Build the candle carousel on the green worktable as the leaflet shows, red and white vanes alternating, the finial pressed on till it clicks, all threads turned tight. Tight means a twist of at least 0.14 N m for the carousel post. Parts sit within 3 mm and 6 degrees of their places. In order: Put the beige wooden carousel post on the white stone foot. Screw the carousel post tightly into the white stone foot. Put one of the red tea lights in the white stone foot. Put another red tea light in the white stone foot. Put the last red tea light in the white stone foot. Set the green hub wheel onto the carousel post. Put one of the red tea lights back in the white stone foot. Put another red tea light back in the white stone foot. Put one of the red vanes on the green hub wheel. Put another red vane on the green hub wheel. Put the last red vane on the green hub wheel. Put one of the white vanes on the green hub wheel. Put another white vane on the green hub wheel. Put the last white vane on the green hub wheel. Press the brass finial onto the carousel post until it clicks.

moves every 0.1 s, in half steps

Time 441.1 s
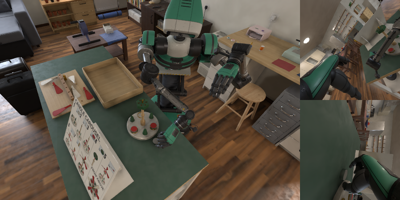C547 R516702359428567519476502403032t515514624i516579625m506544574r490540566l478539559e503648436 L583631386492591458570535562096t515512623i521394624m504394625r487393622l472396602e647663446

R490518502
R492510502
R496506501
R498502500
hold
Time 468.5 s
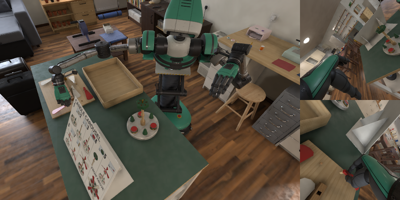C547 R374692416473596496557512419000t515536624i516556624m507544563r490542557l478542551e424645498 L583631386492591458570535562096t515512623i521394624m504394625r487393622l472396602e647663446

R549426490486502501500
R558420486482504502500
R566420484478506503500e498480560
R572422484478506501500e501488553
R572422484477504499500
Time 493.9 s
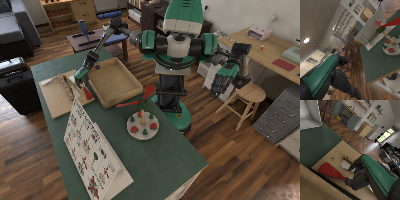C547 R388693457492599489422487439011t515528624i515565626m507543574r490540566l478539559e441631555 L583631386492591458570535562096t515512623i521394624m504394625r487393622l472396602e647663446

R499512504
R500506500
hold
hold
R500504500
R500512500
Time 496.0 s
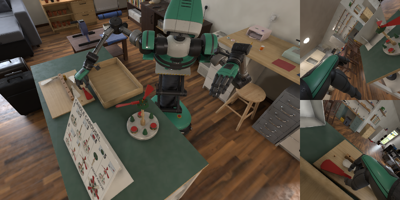C547 R388696457492599489426487434011t515528624i515565626m507543574r490540566l478539559e441630555 L583631386492591458570535562096t515512623i521394624m504394625r487393622l472396602e647663446

R500514498500504502500
R499518496500504502500
R500514498
R500510500
Re500510502
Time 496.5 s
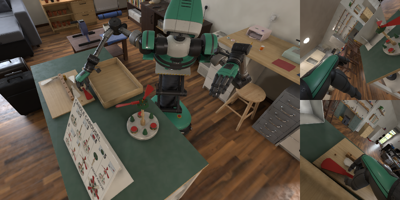C547 R388700457491599489424486436011t515528624i515565626m507543574r490540566l478539559e440631554 L583631386492591458570535562096t515512623i521394624m504394625r487393622l472396602e647663446

hold
hold
Rt500502500i500496500
Rt500505500i500494500
R500500500i501494500
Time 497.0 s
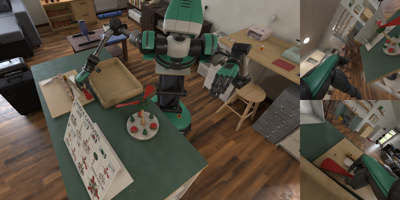C547 R388700457491599489424486436006t515531624i515561626m507543574r490540566l478539559e440633554 L583631386492591458570535562096t515512623i521394624m504394625r487393622l472396602e647663445

Rt500504500i501494500
Rt500504500i501494500
Rt501500500i500498499
Rt501506498i501492497m500500499r500500499
Rt501513495i502486494m500500497r500500497l501500497
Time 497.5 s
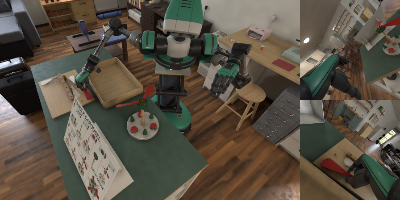C547 R388700457491599489424486436000t515534624i516556625m507543574r490540565l478539559e440633554 L583631386492591458570535562096t515512623i521394624m504394625r487393622l472396602e647663445

Rt501517494i503485494
Rt501515495m500500497r500500497
Ri503485494m500500497r500500497l501501498
Rm500500497l501501498
Rm500500497r500500497l500500498
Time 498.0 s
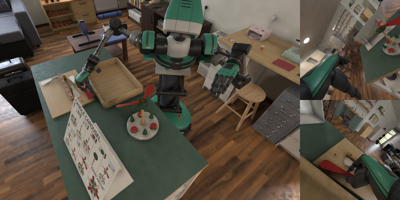C547 R388700457491599489424486436000t515536623i518555625m507543569r490540561l479540555e440633554 L583631386492591458570535562096t515512623i521394624m504394625r487393622l472396602e647663445

Rm500500497l500500498
Rt502514495m500500497r500501497l500500498
R500498500
R500490500m500500497l500501498
R501480498
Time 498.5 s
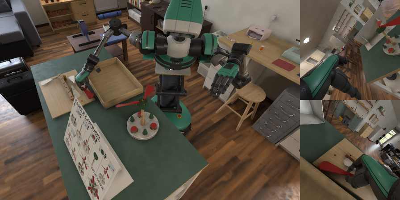C547 R388698457491599489424486436000t515536623i518556625m507543564r490541557l478541552e440632554 L583631386492591458570535562096t515512623i521394624m504394625r487393622l472396602e647663445

R508464490499502502500m500501498r500501499
R514450482497502505500
R521438468498502507500
R526432453496502507500t503514495m500501500r499501499l500501500
R532432437494502508500
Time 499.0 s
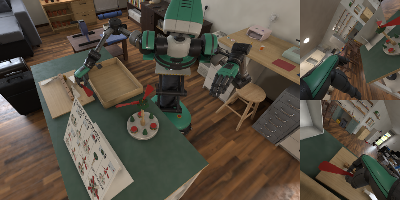C547 R393683448486598486424480438000t515536623i518556625m507545563r490542556l478542551e439631553 L583631386492591458570535562096t515512623i521394624m504394625r487393622l472396602e647663445

R535436426492502508500
R538442419490502509500e463518447
R541448416488502509500
R547450414488502509500
R552454419489502507500
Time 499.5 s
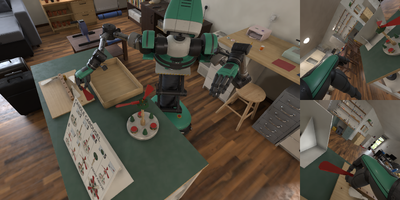C547 R404668425478595477425469442000t516536623i518556625m507545563r490543556l478542551e430634538 L583631386492591458570535562096t515512623i521394624m504394625r487393622l472396602e647663446

R560454424488502503500
R565454429490500500500
R571454437491500498500
R577454444493500496500
R585454451494500493500
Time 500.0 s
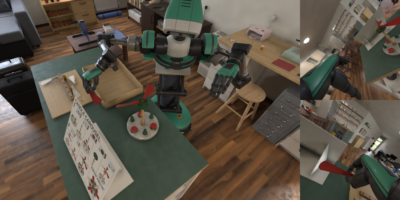C547 R423656407479593470424465445000t516536623i518556625m507545563r490543556l478542551e424639516 L583631386492591458570535562096t515512623i521394624m504394625r487393622l472396602e647663446

R588454456496500493500
R590454462498500492500
R593458469498500490500t504514495r500501500
R597460476498500490500
R599464484500500490500e525496409
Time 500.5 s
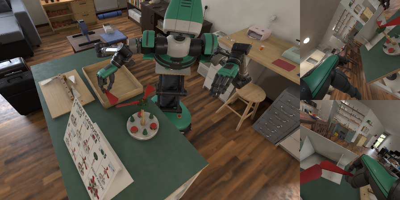C547 R449645398487594468421471446000t517536623i518556625m507545563r490543556l478542551e426642490 L583631386492591458570535562096t515512623i521394624m504394625r487393622l472396602e647663446

R599468490501500487500
R597474493505500486500
R596480487511500485500e544476417
R594482479512500483500e544448434
R590482466514500482500e549434441
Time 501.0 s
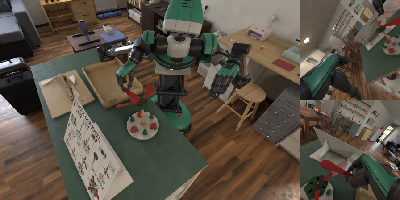C547 R476639394501597475418487445000t517536623i518556625m507545563r490543556l478542551e436636469 L583631386492591458570535562096t515512623i521394624m504394625r487393622l472396602e647663446

R588484454519498483500e559440438
R582494447519498485500e562448444
R576502447515498486500e559450457 Le502500501
R561512456512498489500e547458474
R545522466510500491500e537468483
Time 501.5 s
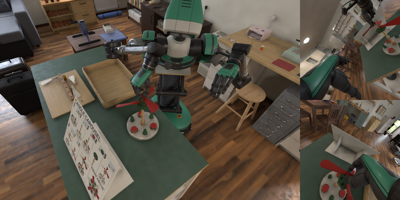C547 R496640381513599491418506443000t517536623i518556625m507545563r490543556l478542551e452621455 L583631386492591458570535562096t515512623i521394624m504394625r487393622l472396602e648663446

R527526477506500492500e522480490
R514528488e505498497
R505520495
R502514500
R500506502
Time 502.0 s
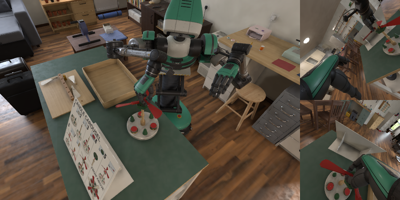C547 R500645379516598493418509444000t517536623i518556625m507545563r490543556l478542551e455620454 L583631386492591458570535562096t515512623i521394624m504394625r487393622l472396602e647663445

hold
hold
hold
R500500500498498500500
R499502502496496501500
R499504502492494502500
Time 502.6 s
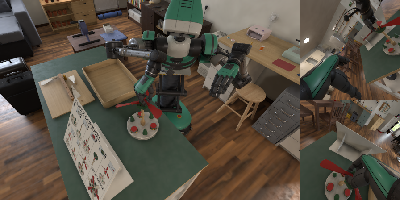C547 R499646379516598491419507442000t517536623i518556625m507545563r490543556l478542551e454620454 L583631386492591458570535562096t515512623i521394624m504394625r487393622l472396602e647663445

R499506502490494502500
R499506502492494502500
R499508502
R500510502498498500500
R500510500
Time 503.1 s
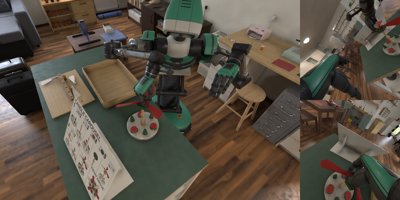C547 R499648379515598486421503438000t517536623i518556625m507545563r490543556l478542551e451622456 L583631386492591458570535562096t515512623i521394624m504394625r487393622l472396602e647663445

R500508500
R500508502
R500510502
R500510500
R500506500
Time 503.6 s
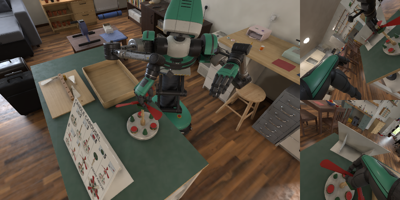C547 R499651379515598486421503438000t517536623i518556625m507545563r490543556l478542551e450623456 L583631386492591458570535562096t515512623i521394624m504394625r487393622l472396602e647663445

R500504500
hold
hold
hold
Rt501507498i500492497
Rt499500500i500499500
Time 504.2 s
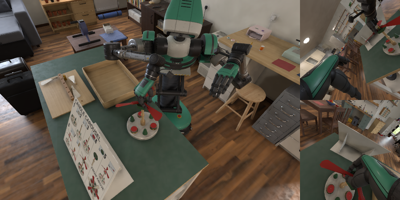C547 R499651379515598486421503438000t517536623i518556625m507545563r490543556l478542551e450623456 L583631386492591458570535562096t515512623i521394624m504394625r487393622l472396602e647663445

Rt500499500i500501500
Rt500499500i500501500
Rt500498500i500502500
Rt500497500i500502500
Rt500495500i499506499m500499504r500498503l501498502
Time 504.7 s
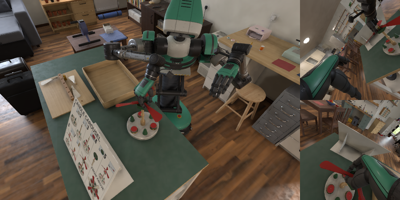C547 R499651379515598486421503438004t516533624i518559626m507545563r490543556l478542551e450623456 L583631386492591458570535562096t515512623i521394624m504394625r487393622l472396602e647663445

Rt499496501i498505500m500499506r500499503l500499503
Ri498504500m500500506r500498506l501498505
Rm500500503r500500504l500499504
Rm499500502r500500504l500500502
Rm499500502r500500502l500500502
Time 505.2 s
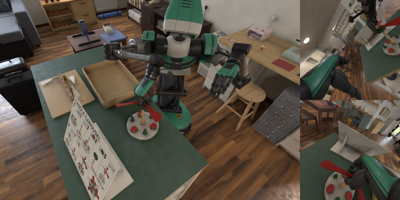C547 R499651379515598486421503438011t516529625i516564625m506544570r490541563l478540557e450623456 L583631386492591458570535562096t515512623i521394624m504394625r487393622l472396602e647663445

Rm500500502r500500502
Rm500500502
Rm500500502r500499501l501500501
Ri500501500m500500502r500499501
R499496502m500500502l500500501
R499492502r500500501
R500486500
R499480502
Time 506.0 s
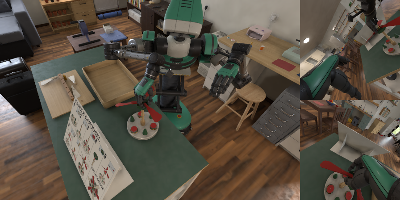C547 R499650379515598486421503438011t515529625i516566625m506544574r490540566l478540559e450623456 L583631386492591458570535562096t515512623i521394624m504394625r487393622l472396602e647663445

R493472506499500502500
R481468515495502505500
R467464525489502507500e478484528
R453470534486502512500
R437480544483504514500
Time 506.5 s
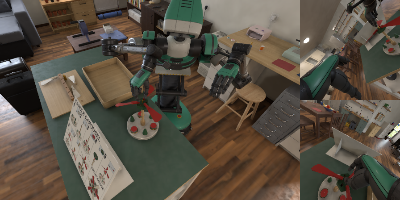C547 R492642384509597479421494439011t515529625i516566625m506544574r490540566l478540559e445620462 L583631386492591458570535562096t515512623i521394624m504394625r487393622l472396602e647663445

R424496543480504517500
R416512535480504519500
R412526526484504518500
R410534518488502517500
R406538512491502514500e461538569
